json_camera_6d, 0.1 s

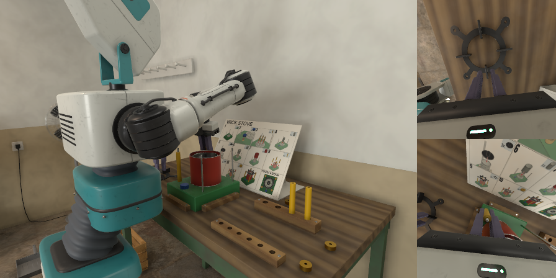R -2 84 1060, 15 93 34, 81 8 -58, 16. L -227 141 1156, 3 98 18, 76 -15 64, 24. Base. Camera 398, -3 -98 -18
{"right": {"position": [-0.002, 0.084, 1.060], "rotation": [0.563, -0.367, 0.740, 0.813, 0.083, -0.577], "gripper": 0.016}, "left": {"position": [-0.227, 0.141, 1.156], "rotation": [-0.652, -0.118, 0.749, 0.758, -0.145, 0.636], "gripper": 0.024}, "base": [0.000, 0.000, 0.000]}

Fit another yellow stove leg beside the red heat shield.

{"right": {"position": [-0.001, 0.086, 1.061], "rotation": [0.563, -0.365, 0.741, 0.813, 0.084, -0.576], "gripper": 0.031}, "left": {"position": [-0.227, 0.141, 1.156], "rotation": [-0.652, -0.118, 0.749, 0.758, -0.145, 0.636], "gripper": 0.024}, "base": [0.000, 0.000, 0.000]}
